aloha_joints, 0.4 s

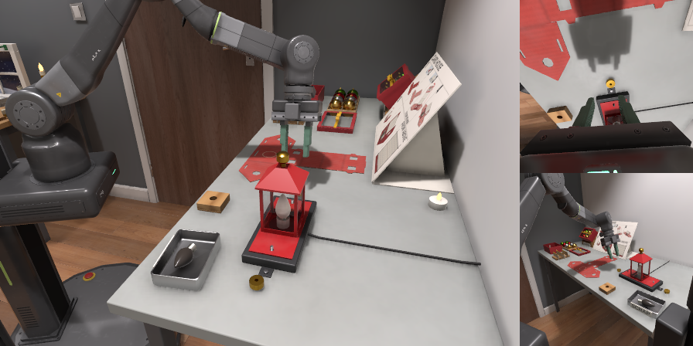R joints 4 56 57 -18 72 -59, 684 -171 108, -9 -28 -96, 88 -48 5, 43. Torso joints 430. Base. Camera 520 -906 451, 9 88 -47, 99 -12 -4
[0.071, 0.978, 0.995, -0.307, 1.256, -1.027, 0.39, 0.430, 0.000, 0.000, 0.000]

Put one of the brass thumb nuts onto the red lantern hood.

[0.084, 1.075, 0.924, -0.311, 1.265, -1.098, 0.39, 0.430, 0.000, 0.000, 0.000]
